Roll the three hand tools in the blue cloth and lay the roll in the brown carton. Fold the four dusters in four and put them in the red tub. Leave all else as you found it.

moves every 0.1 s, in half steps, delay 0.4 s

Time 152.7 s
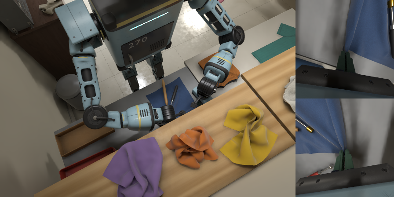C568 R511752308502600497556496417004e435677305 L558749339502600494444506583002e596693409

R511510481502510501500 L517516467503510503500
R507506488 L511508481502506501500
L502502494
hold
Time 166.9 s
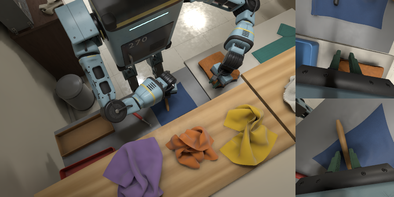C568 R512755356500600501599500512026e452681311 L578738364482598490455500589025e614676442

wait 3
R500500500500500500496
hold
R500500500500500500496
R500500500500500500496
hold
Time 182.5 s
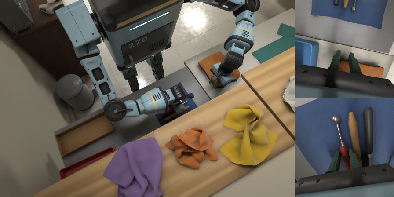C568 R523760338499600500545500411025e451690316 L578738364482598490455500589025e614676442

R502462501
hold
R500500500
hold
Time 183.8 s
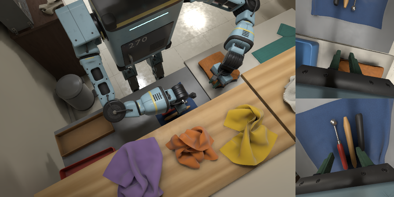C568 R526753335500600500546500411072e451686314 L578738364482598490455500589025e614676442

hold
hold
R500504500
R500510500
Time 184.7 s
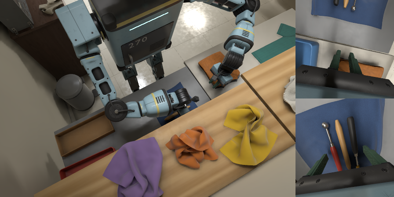C568 R528754331500600500546500411103e453686315 L578738364482598490455500589025e614676442

R500512500
R500512500
R500510500
R500508500
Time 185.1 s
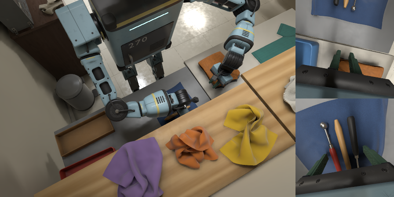C568 R528756331500600500546500411103e454687316 L578738364482598490455500589025e614676442

hold
hold
hold
R500500500500500500497
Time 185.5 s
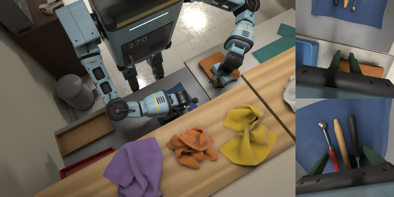C568 R528759331500600500546500411103e454688316 L578738364482598490455500589025e614676442

R500500500500500500496
hold
R500500500500500500497
hold
R500500500500500500497
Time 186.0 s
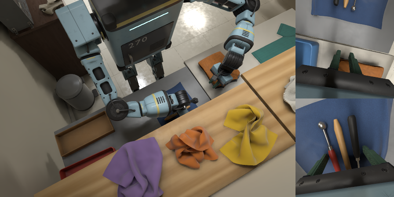C568 R528759331500600500546500411100e454688317 L578738364482598490455500589025e614676442

hold
R500500500500500500497
hold
R500500500500500500497
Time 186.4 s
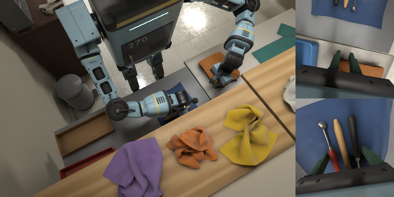C568 R528759331500600500546500411096e454688317 L578738364482598490455500589025e614676442

hold
R500500500500500500497
hold
R500500500500500500497
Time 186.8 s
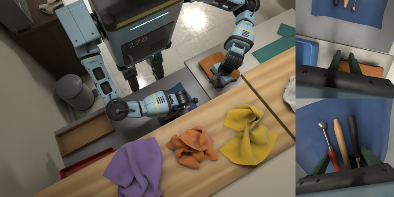C568 R528759331500600500546500411090e454688317 L578738364482598490455500589025e614676442

hold
R500500500500500500497
hold
R498500499500500500497
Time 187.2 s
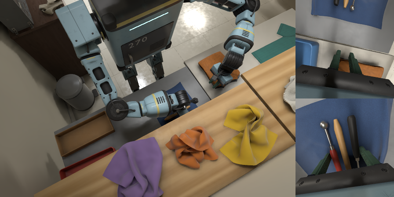C568 R528759331500600500546500411084e454688317 L578738364482598490455500589025e614676442

hold
R500500500500500500497
hold
hold
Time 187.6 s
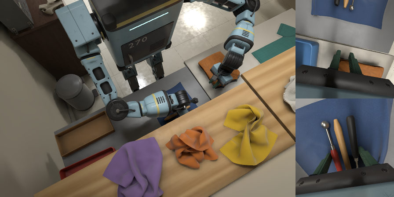C568 R528759331500600500546500411078e454688317 L578738364482598490455500589025e614676442

hold
hold
hold
hold
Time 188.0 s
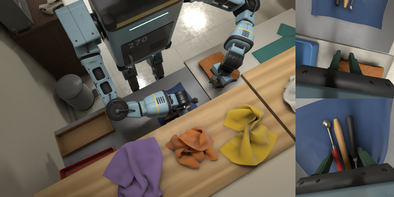C568 R528759331500600500546500411072e454688317 L578738364482598490455500589025e614676442

R500500500500500500497
R500500500500500500496
hold
R500500500500500500497
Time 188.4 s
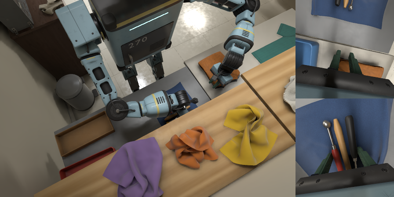C568 R528759331500600500546500411072e454688317 L578738364482598490455500589025e614676442

hold
R500500500500500500497
hold
R500500500500500500497
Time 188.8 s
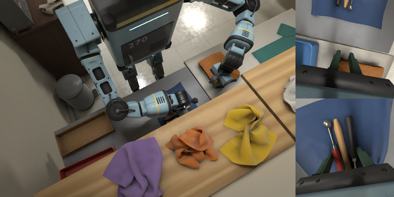C568 R528759331500600500546500411068e454688317 L578738364482598490455500589025e614676442

hold
R500500500500500500497
hold
hold
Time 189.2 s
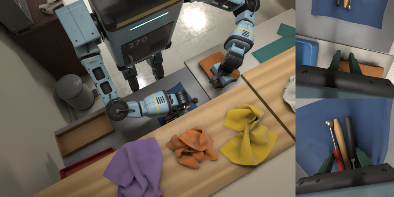C568 R528759331500600500546500411062e454688317 L578738364482598490455500589025e614676442

hold
R500500500500500500508
hold
hold
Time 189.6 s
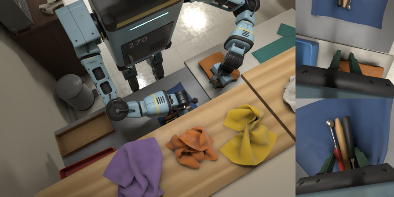C568 R528759331500600500546500411056e454688317 L578738364482598490455500589025e614676442

hold
hold
hold
R500482500
R500464500
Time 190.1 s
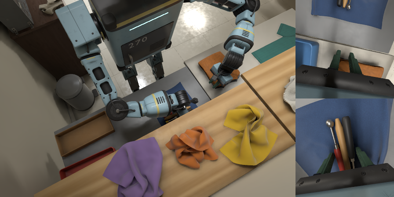C568 R528759331500600500546500411064e454688317 L578738364482598490455500589025e614676442

R501458498
R500462500
R500476500
hold
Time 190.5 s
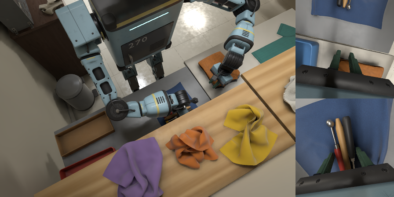C568 R528758331500600500546500411064e453688316 L578738364482598490455500589025e614676442

hold
hold
hold
Le493514505
